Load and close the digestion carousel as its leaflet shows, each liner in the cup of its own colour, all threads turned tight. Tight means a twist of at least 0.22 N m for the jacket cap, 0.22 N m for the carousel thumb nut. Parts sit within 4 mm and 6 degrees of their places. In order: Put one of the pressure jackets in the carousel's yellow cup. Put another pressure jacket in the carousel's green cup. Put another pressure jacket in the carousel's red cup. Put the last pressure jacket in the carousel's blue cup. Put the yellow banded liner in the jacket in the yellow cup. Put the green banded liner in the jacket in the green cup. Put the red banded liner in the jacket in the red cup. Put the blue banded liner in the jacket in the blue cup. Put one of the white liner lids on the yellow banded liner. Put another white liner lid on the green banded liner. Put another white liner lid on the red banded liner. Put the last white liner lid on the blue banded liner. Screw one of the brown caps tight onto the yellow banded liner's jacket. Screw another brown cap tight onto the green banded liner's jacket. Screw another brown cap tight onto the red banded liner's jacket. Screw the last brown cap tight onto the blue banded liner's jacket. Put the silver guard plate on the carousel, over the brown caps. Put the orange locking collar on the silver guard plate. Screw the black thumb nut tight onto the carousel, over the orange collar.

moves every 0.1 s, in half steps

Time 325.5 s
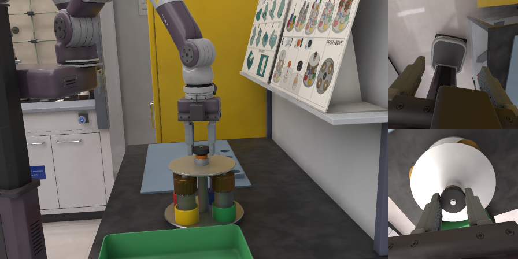C513 R500565484500600500596500472040e464458515 L393551659501600501595500470094e363439630

R498500502500610502500
R500500502500606502500
R500500502500594502500
R500500502500578502500
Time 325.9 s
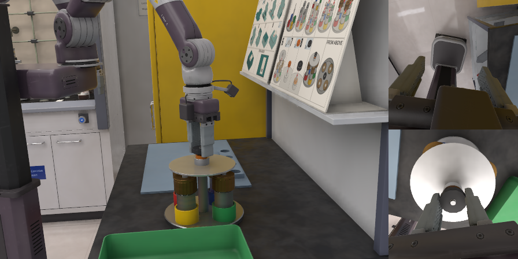C513 R500566484501600500549500413040e464458515 L393551659501600501595500470094e363439629

R500500502500546502500
hold
hold
R500500502502502500500
hold
